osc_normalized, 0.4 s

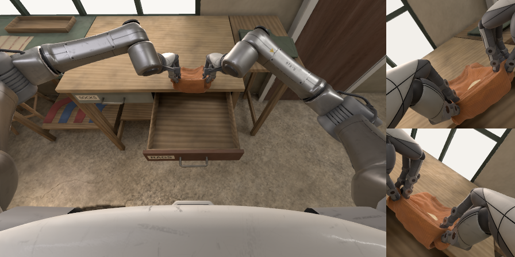R 666 -60 899, 14 17 -97, 96 20 18, 0, tips 16 38 135, 29 53 135, 2 55 137, -12 50 131. L 670 69 897, 14 -17 -98, -97 19 -17, 2, tips 16 -37 134, 24 -53 135, 6 -56 136, -11 -52 132. Base. Head 0 59. Camera 124 0 1386, 51 0 -86, 0 -100 0

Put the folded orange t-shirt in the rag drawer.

[-0.064, -0.003, -0.085, 0.000, 0.023, 0.022, 1.00, 0.000, 0.000, 0.000, 0.000, 0.000, 0.000, 0.000, 0.000, 0.000, 0.000, 0.000, 0.000, -0.063, 0.000, -0.083, -0.001, 0.030, -0.014, 1.00, 0.000, 0.000, 0.000, 0.000, 0.000, 0.000, 0.000, 0.000, 0.000, 0.000, 0.000, 0.000, 0.000, 0.000, 0.000, 0.000, 0.000]
